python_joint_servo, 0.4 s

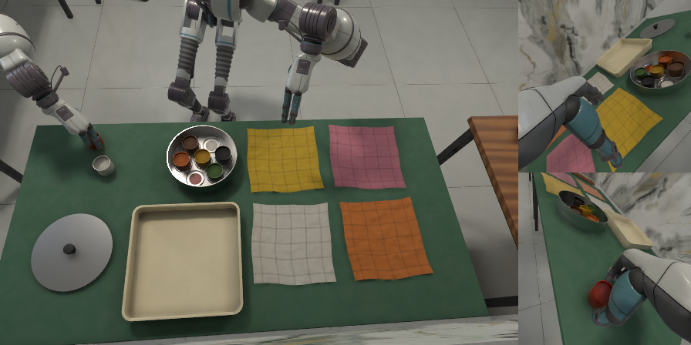R joints 131 62 -100 115 97 -47 -11, 689 -181 846, 0 1 -100, 50 87 1, 48, tips 21 11 153, 21 104 154, 9 54 93. L joints 27 65 50 136 78 -103 26, 478 479 1010, 0 0 -100, -100 0 0, 119, tips 21 13 152, 30 -130 154, 6 -130 154. Torso joints 290. Base. Camera 1148 477 1850, -43 -5 -90, -22 97 5
right.servo_j([2.281, 1.087, -1.744, 2.000, 1.686, -0.818, -0.191])
right.gripper.move(0.048)
right.move_thumb(0.021, 0.011, 0.153)
right.move_index(0.021, 0.104, 0.154)
right.move_middle(0.009, 0.054, 0.093)
left.servo_j([0.463, 1.133, 0.864, 2.368, 1.367, -1.790, 0.448])
left.gripper.move(0.119)
left.move_thumb(0.021, 0.013, 0.152)
left.move_index(0.030, -0.130, 0.154)
left.move_middle(0.006, -0.130, 0.154)
torso.move(0.290)
base.move(0.000, 0.000, 0.000)

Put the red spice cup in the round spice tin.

right.servo_j([2.277, 1.087, -1.745, 2.000, 1.681, -0.813, -0.190])
right.gripper.move(0.042)
right.move_thumb(0.021, 0.016, 0.153)
right.move_index(0.022, 0.100, 0.154)
